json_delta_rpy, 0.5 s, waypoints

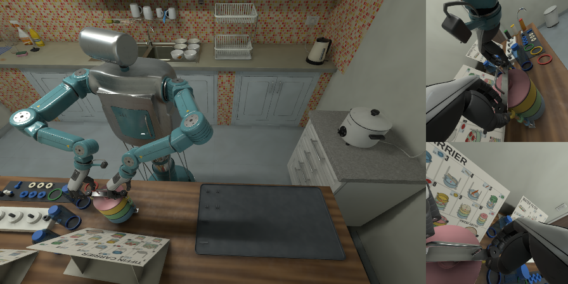R 482 -81 210, 0 0 -100, 92 -40 0, 28, tips 14 25 124, 21 67 125, 3 69 125. L 449 71 209, 0 0 -100, -67 74 0, 28, tips 19 -26 124, 21 -70 126, 4 -69 125. Base. Camera 773 548 991, -66 -13 -74, -19 98 0

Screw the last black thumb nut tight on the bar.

{"right": {"position": {"x": -1.0, "y": -2.0, "z": 0.0}, "rotation": {"roll": 0.0, "pitch": 0.0, "yaw": 12.0}, "grip": 0.35, "thumb": {"thumb_x": 1.0, "thumb_y": -2.0, "thumb_z": 0.0}, "index": {"index_x": 0.0, "index_y": 3.9, "index_z": 0.5}, "middle": {"middle_x": 1.0, "middle_y": 3.0, "middle_z": 0.0}}, "left": {"position": {"x": -0.9, "y": -0.4, "z": 0.0}, "rotation": {"roll": 0.4, "pitch": 0.2, "yaw": 12.0}, "grip": 0.35, "thumb": {"thumb_x": -3.4, "thumb_y": 3.5, "thumb_z": 1.0}, "index": {"index_x": 0.0, "index_y": -1.5, "index_z": 0.0}, "middle": {"middle_x": 0.0, "middle_y": -2.6, "middle_z": 1.0}}, "base": {"forward": 0.0, "left": 0.1, "turn_left": 0.0}}
